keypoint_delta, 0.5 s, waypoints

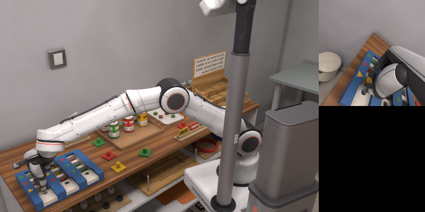R -457 767 908, -3 100 3, -66 -4 75, 10, tips 21 43 177, 22 85 179, 9 62 98, -14 58 88, -30 57 79. Base. Camera 820, 0 44 90, 100 0 0

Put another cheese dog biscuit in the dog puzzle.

R514480521514500485490500511t501490500i500515500m500499506r500500503l500499503 B500500500
